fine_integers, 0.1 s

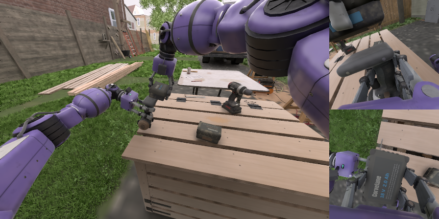R 726 154 1092, 11 23 -97, 2 -97 -23, 81. L 699 198 981, -7 -93 -35, -99 11 -8, 37. Camera 212 19 1307, 83 18 -52, 21 -98 0
72573,15424,109194,-29038,-94,-1683,8051,69851,19762,98135,13438,-15905,10204,3717

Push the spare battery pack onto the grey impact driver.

72401,18204,109081,-29032,-77,-1697,7077,69763,19786,98417,13457,-15984,10214,2694
